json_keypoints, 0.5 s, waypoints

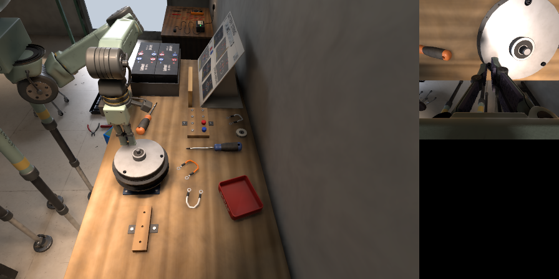R 529 -261 120, 0 0 -100, -14 -99 0, 8. Camera 649 -766 636, 18 66 -73, 98 -19 7
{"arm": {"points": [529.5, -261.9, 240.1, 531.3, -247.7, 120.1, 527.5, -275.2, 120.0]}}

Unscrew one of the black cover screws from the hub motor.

{"arm": {"points": [531.9, -268.0, 240.1, 521.3, -261.8, 120.0, 543.3, -274.2, 120.1]}}
